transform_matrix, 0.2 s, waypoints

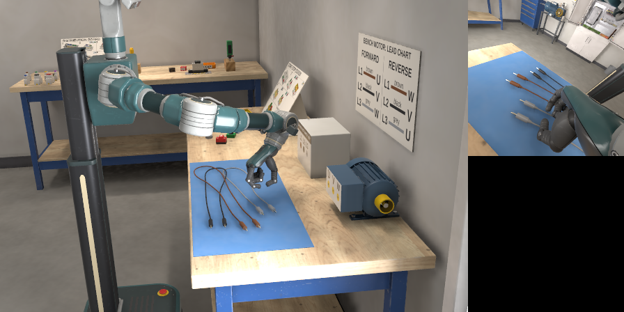R 505 -327 877, 9 -26 -96, -97 -24 -2, 7, tips 18 31 106, 18 63 108, 6 43 75, -10 40 66, -22 39 60. Base. Camera 299 -1788 1502, 8 94 -33, 99 -9 -4
matrix: 0.227 -0.970 0.086 0.505 -0.935 -0.242 -0.258 -0.327 0.271 -0.022 -0.962 0.877; gripper: 0.007; thumb: 0.018 0.031 0.106; index: 0.018 0.063 0.108; middle: 0.006 0.043 0.075; ring: -0.010 0.040 0.066; little: -0.022 0.039 0.060
base: 0.000 0.000 0.000

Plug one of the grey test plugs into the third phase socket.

matrix: 0.231 -0.970 0.074 0.510 -0.917 -0.243 -0.316 -0.332 0.324 0.005 -0.946 0.875; ring: -0.010 0.041 0.066; little: -0.021 0.039 0.060
